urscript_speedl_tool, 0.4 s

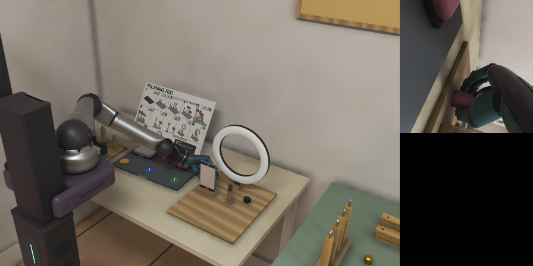R 65 1005 1457, 56 58 -59, 73 0 68, 28, tips 15 25 125, 24 68 125, 6 68 125, -10 40 66, -21 39 59. Base. Camera 1781, 1 47 88, 100 -2 0

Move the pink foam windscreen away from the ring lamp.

speedl(in_tool([-0.006, -0.003, -0.022, 0.00, 0.00, 0.00]), a=5)
rq_move(231)
set_thumb([0.001, 0.014, -0.005])
set_index([-0.001, -0.012, -0.001])
set_middle([0.000, -0.009, -0.002])
set_ring([0.000, 0.000, -0.009])
set_little([0.002, 0.001, -0.007])
set_base([0.000, 0.000, 0.000])
